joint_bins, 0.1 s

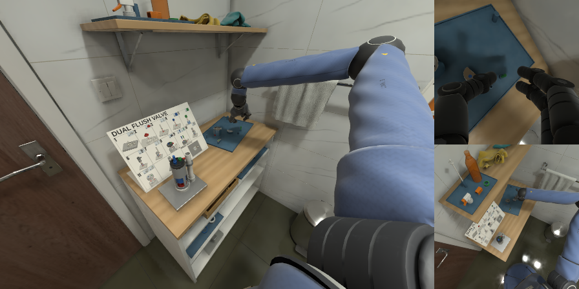R joints 124 56 -130 104 -72 -25 -131, 853 -583 118, 47 -43 -77, -21 -90 37, 36, tips 0 -30 177, 15 29 178, -15 29 178. Torso joints 539. Base. Head -27 37. Camera 133 -47 569, 71 -36 -60, -46 -89 0

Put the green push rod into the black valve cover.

126 128 127 126 128 127 128 60 128 128 128 128 128 128 128 128 128 128 128 128 128 128 128
